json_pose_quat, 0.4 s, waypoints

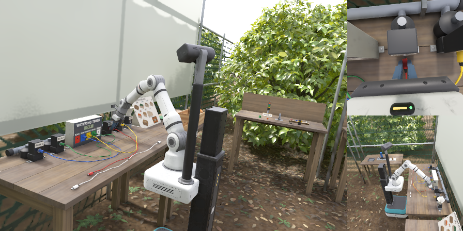R 691 -173 68, 42 3 -91, 8 -100 0, 12. Base. Camera -535 1355 620, 42 -88 -21, -89 -45 11
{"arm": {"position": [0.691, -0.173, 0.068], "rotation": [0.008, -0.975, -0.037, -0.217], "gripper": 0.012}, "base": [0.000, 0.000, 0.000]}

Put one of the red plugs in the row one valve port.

{"arm": {"position": [0.707, -0.174, 0.068], "rotation": [0.006, -0.975, -0.031, -0.220], "gripper": 0.000}}
